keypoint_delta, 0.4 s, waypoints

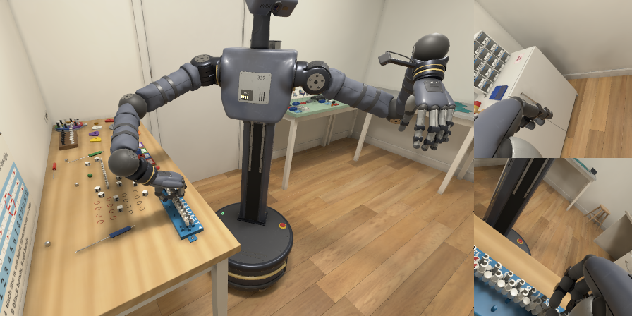R -191 480 611, 9 99 8, 83 -11 55, 0, tips 18 36 106, 19 54 108, 7 44 65, -10 43 57, -22 41 52. L 448 210 547, 0 100 0, 25 0 97, 96, tips 15 12 123, 21 -106 124, 4 -106 125, -13 -107 122, -28 -104 102. Base. Camera 530, 1 47 89, 100 -3 0

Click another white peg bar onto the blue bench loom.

R500500496502501505502500505t500503498i501497498m500500500r500500500l501499501 L500500500 B500500500
